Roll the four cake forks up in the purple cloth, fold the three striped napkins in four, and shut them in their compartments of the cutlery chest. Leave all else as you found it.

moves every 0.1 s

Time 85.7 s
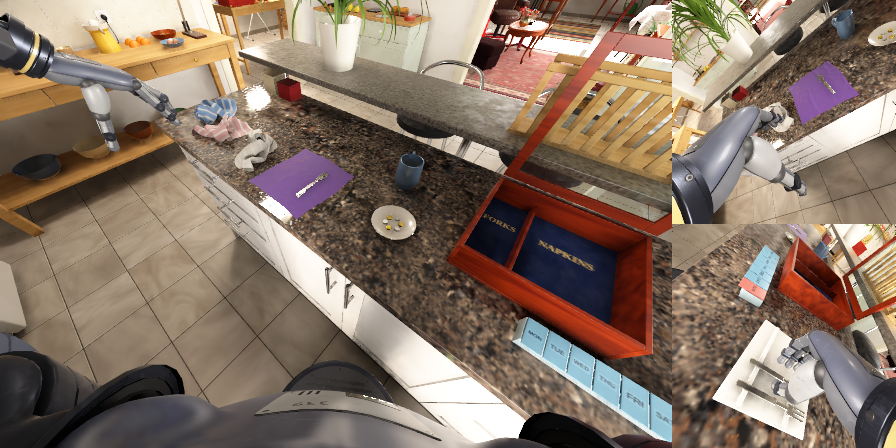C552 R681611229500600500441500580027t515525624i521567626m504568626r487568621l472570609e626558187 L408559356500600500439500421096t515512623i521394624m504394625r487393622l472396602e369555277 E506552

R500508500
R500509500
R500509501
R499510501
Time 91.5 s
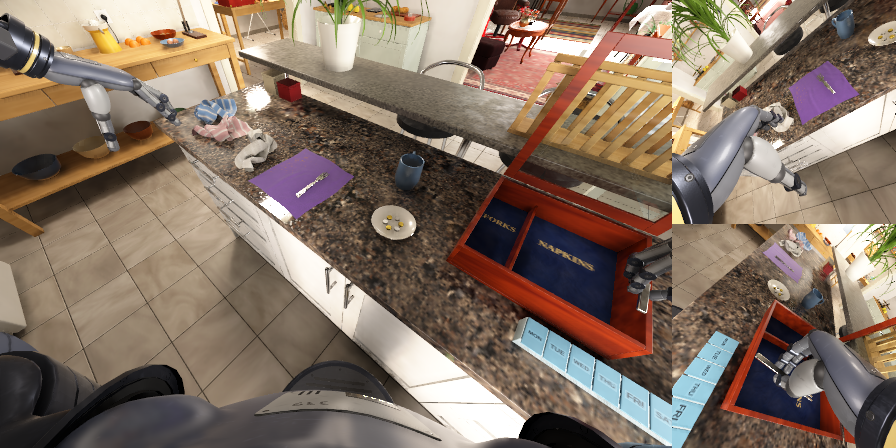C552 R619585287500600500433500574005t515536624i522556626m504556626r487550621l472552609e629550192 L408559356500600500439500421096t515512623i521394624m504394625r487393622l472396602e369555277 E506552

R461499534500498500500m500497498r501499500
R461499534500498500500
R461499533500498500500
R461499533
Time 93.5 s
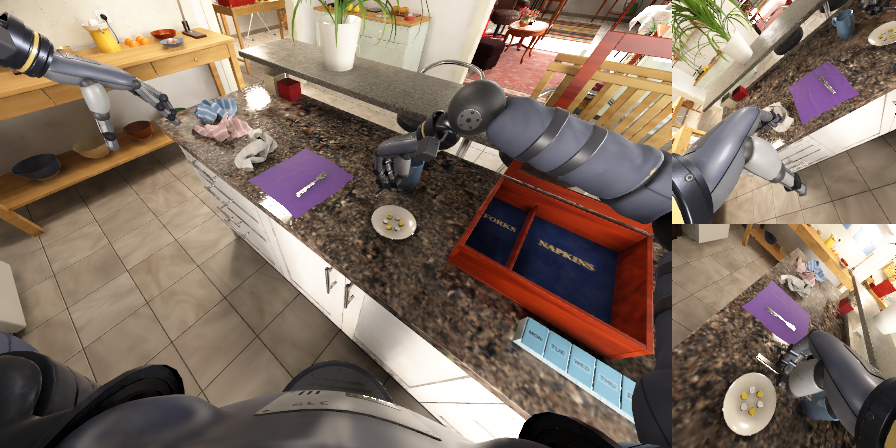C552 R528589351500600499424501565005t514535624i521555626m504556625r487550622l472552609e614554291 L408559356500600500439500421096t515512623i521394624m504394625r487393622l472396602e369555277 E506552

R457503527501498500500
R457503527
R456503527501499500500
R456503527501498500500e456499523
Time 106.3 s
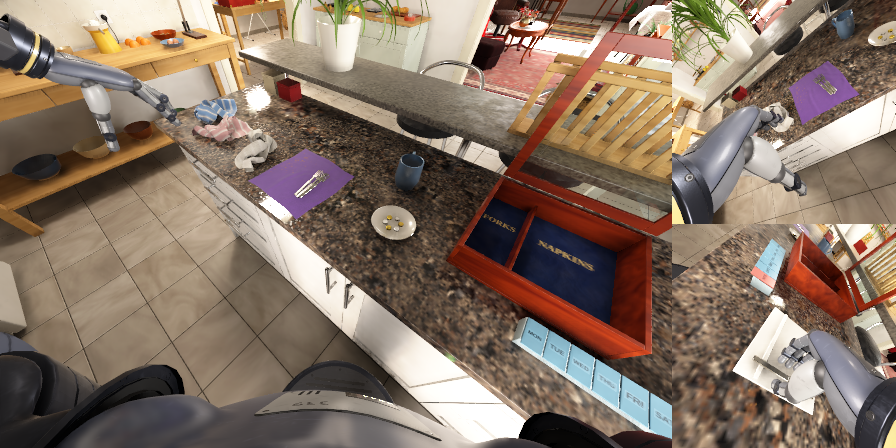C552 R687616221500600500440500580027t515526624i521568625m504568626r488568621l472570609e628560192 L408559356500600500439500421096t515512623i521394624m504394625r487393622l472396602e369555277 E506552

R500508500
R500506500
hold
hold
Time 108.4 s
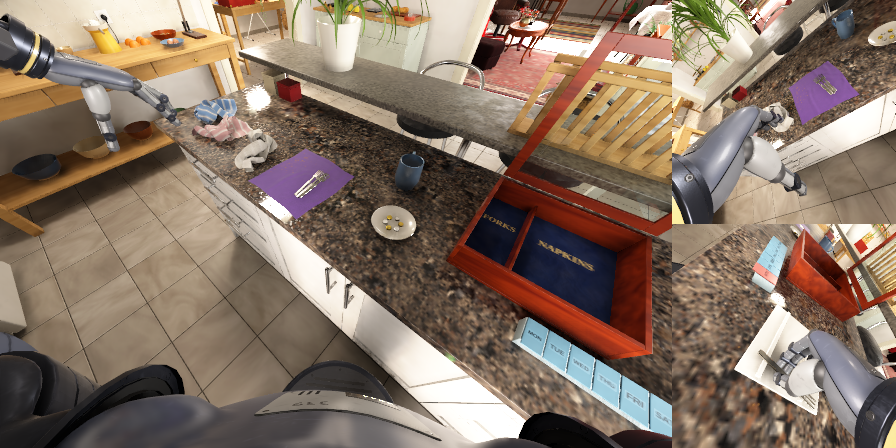C552 R687618221500600500440500580005t516537624i520558625m504555626r487552622l472553609e629562192 L408559356500600500439500421096t515512623i521394624m504394625r487393622l472396602e369555276 E506552

Rt500514495i500491497
hold
hold
R500497500
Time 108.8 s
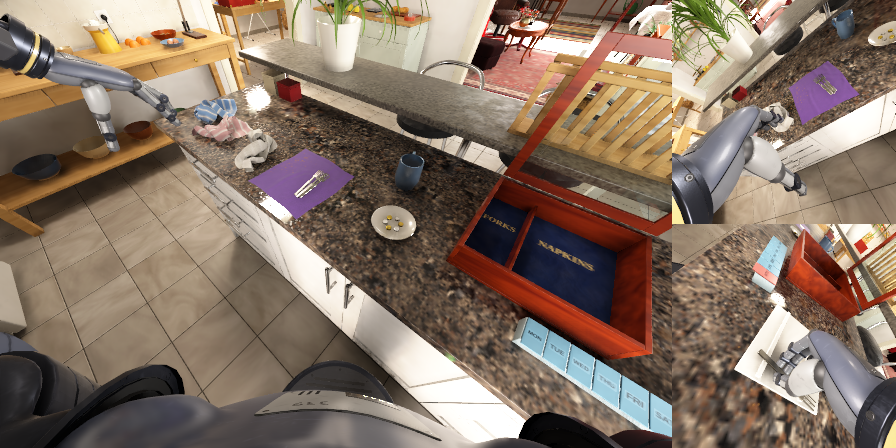C552 R687618221500600500440500580005t517536624i521558625m504554625r487551622l472553609e628562192 L408559356500600500439500421096t515512623i521394624m504394625r487393622l472396602e369555277 E506552

R500493500
R500489500
R500486500t498514495
R499484500
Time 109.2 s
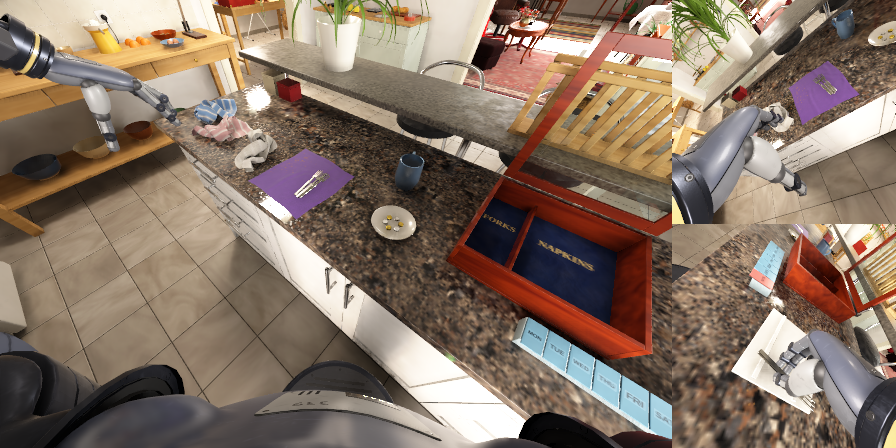C552 R687612221500600500440500580005t516536624i521558625m504554625r487551622l472553609e628560192 L408559356500600500439500421096t515512623i521394624m504394625r487393622l472396602e369555277 E506552

R499485500
R500488500
R500491500
hold
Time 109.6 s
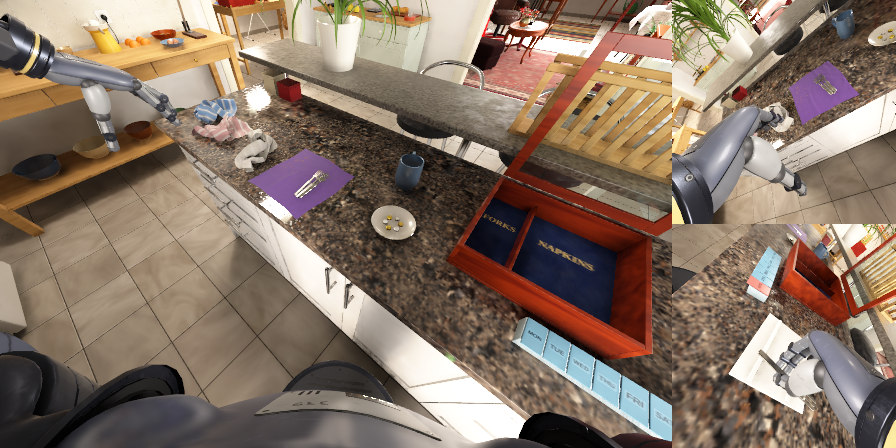C552 R687608221500600500440500580005t516536624i521558625m504554625r487551622l472553609e628558191 L408559356500600500439500421096t515512623i521394624m504394625r487393622l472396602e369555276 E506552

hold
R500500500
hold
R500498501
R498489504
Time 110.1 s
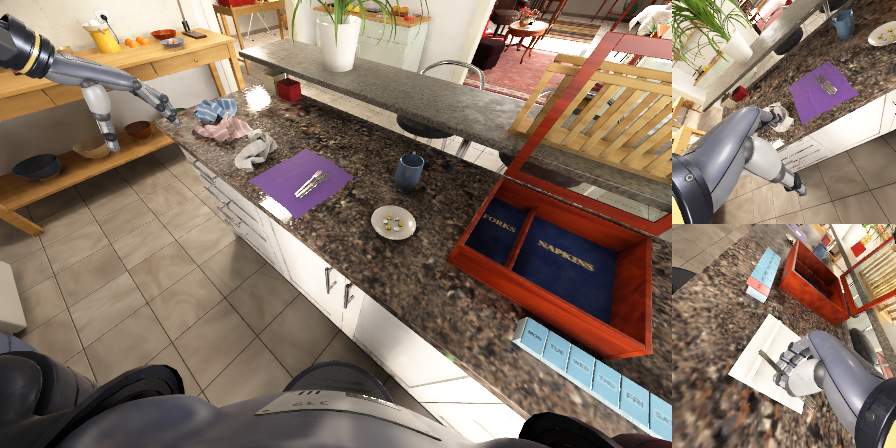C552 R687607221500600500440500580005t516536624i521558625m504554625r487551622l472553609e628558191 L408559356500600500439500421096t515512623i521394624m504394625r487393622l472396602e369555277 E506552

R496479507
R492467512
R488459517
R481463524e494489489
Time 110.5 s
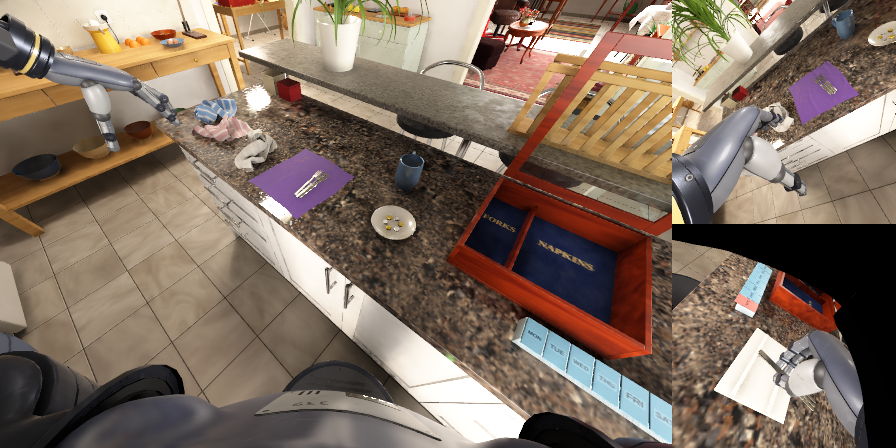C552 R683592227501600500440501580005t516536624i521558625m504554625r487551622l472553609e627554189 L408559356500600500439500421096t515512623i521394624m504394625r487393622l472396602e369555277 E506552

R474472529501499500500e493494487
R467485532e491499485
R463494533500499501500
R462498534500498501500t497514495m500494497r501498499
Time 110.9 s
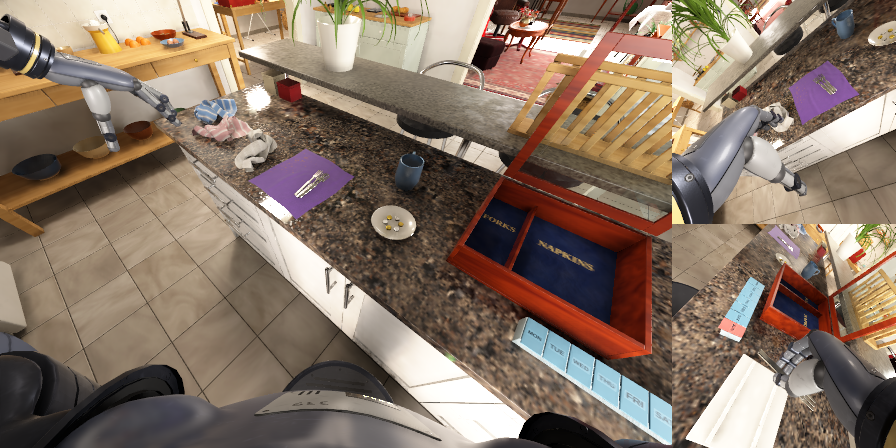C552 R668586242501600499439501579005t516536624i521558625m504554625r487551622l472553609e623553183 L408559356500600500439500421096t515512623i521394624m504394625r487393622l472396602e369555277 E506552

R462499534
R462500534501499501500
R462500534501498501500
R462499534
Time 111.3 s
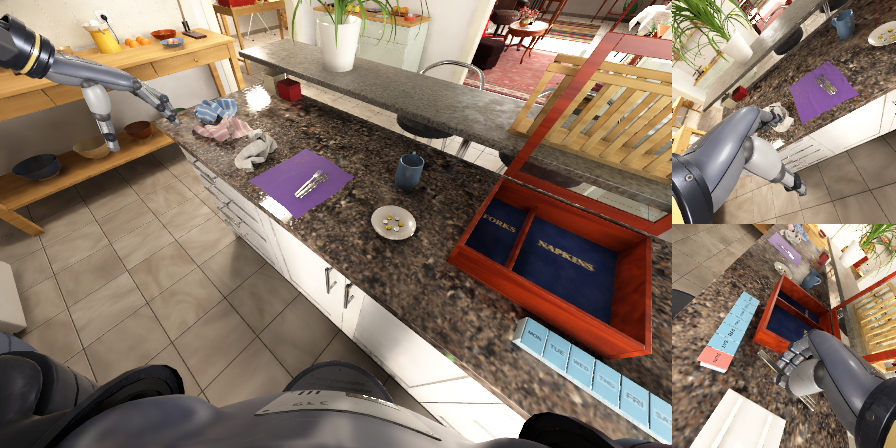C552 R652586256500600500437500577005t515536624i521558625m503554625r488551622l472553609e622554181 L408559356500600500439500421096t515512623i521394624m504394625r487393622l472396602e369555277 E506552

R462499535501498500500
R462499534
R462499534500499501500
R462499534500498501500
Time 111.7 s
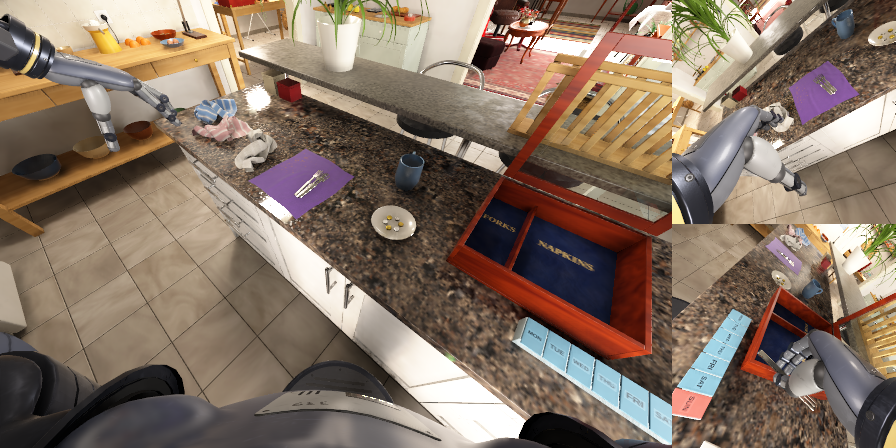C552 R635586271500600500435500576005t515536624i521558625m503554625r488551622l472553609e624553184 L408559356500600500439500421096t515512623i521394624m504394625r487393622l472396602e369555277 E506552

R463499534
R463499534501498500500e512501519
R462499534
R462498534501499500500
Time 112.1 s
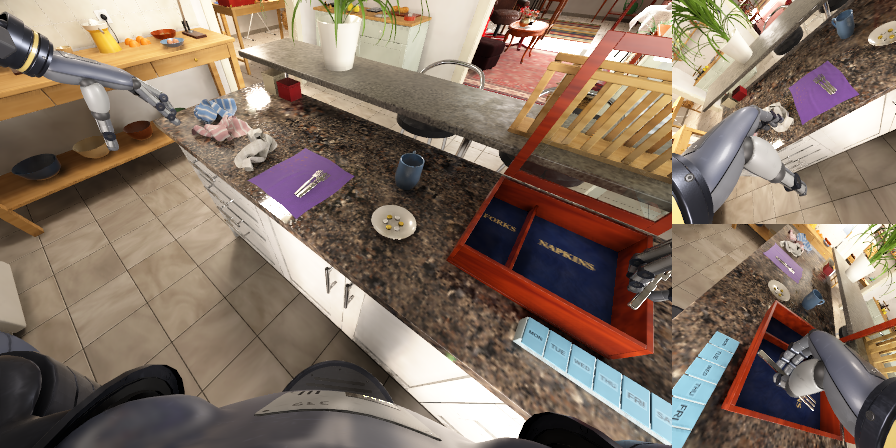C552 R619585286500600500433500574005t515536624i521558625m503554625r488551622l472553609e629552192 L408559356500600500439500421096t515512623i521394624m504394625r487393622l472396602e369555277 E506552

R462498534500498501500
R462499534
R462499534501498500500
R462499533
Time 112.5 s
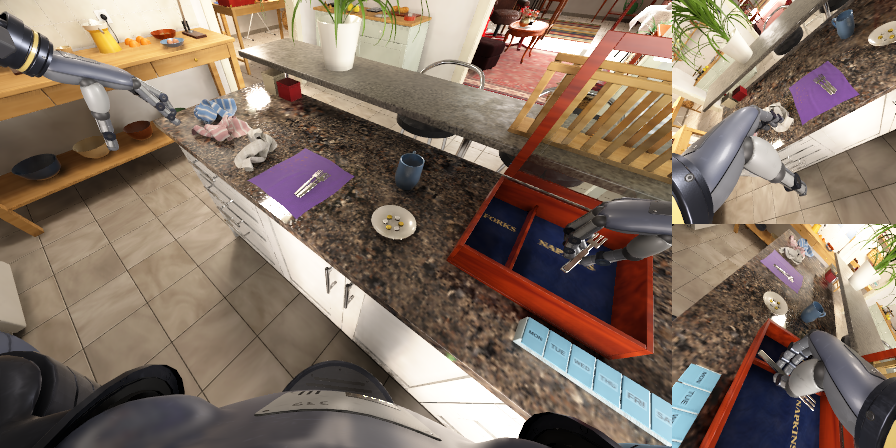C552 R602584301500600500431500572005t515536624i521558625m503554625r488551622l472553609e635551207 L408559356500600500439500421096t515512623i521394624m504394625r487393622l472396602e369555277 E506552

R461499533501499500500
R460501531500498500500
R459502530
R458502528500499500500
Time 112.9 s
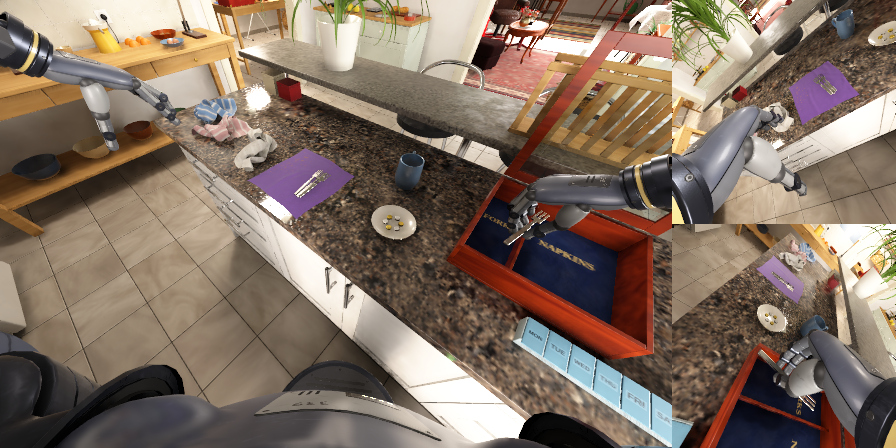C552 R585585315500600500429500571005t515536624i521558625m503554625r488551622l472553609e639552228 L408559356500600500439500421096t515512623i521394624m504394625r487393622l472396602e369555277 E506552

R457502527501498500500t498514496m501493497
R457503527501498501500e495500549 Le499500500
R457503527
R457503527500499500500
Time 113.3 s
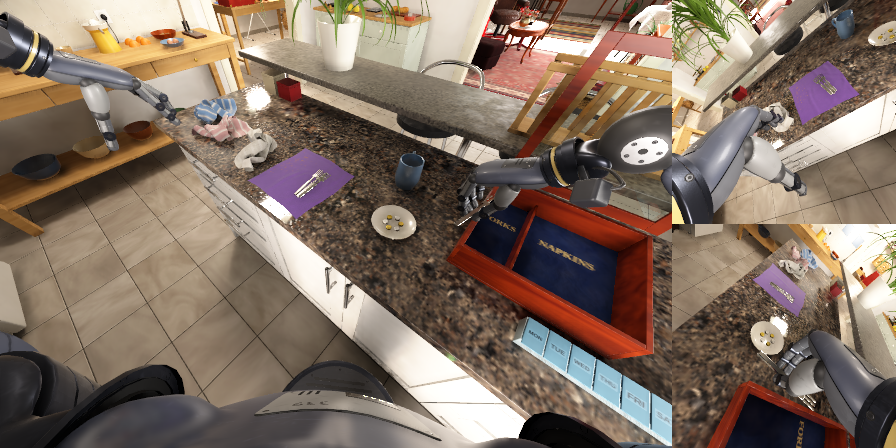C552 R566586327500600500428500569005t515535625i521557625m504554625r488551621l472553609e637552250 L408559356500600500439500421096t515512623i521394624m504394625r487393622l472396602e369555277 E506552

R457504526500498500500
R457503527501498500500
R457503527501498500500
R457503526e476499544
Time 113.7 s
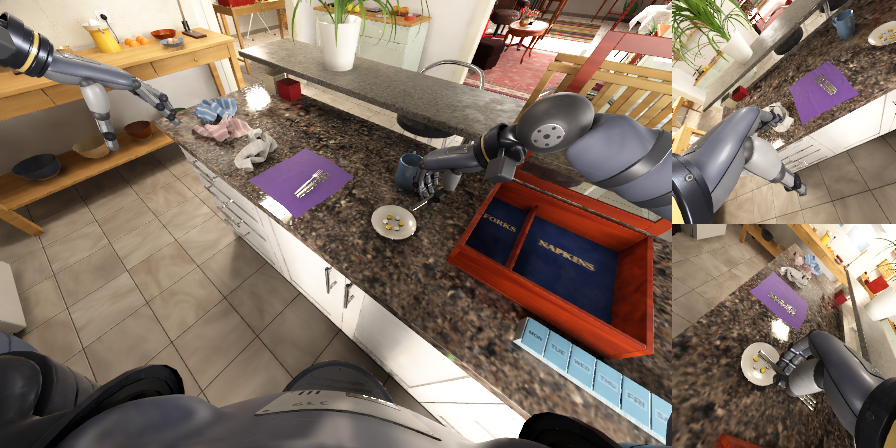C552 R547588339500600500426500567005t515535625i521557625m504554625r488551621l472553609e629553272 L408559356500600500439500421096t515512623i521394624m504394625r487393622l472396602e369555277 E506552

R457503526500499500500e472497542
R457502527501498500500e469498540
R457503527e467500537
R458503527501499500500e465500535
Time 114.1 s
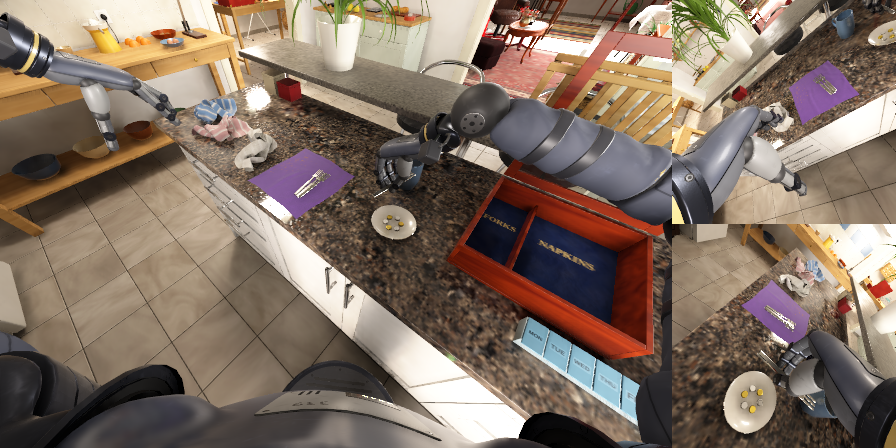C552 R528589351500600500424500565005t515535625i521557625m504554625r488551621l472553609e615552290 L408559356500600500439500421096t515512623i521394624m504394625r487393622l472396602e369555277 E506552

R458503527500498500500t498515495i500494498r500499499e463501533
R457503527e461500529
R457503526501499501500e459500527
R457502527501499501500e458500524
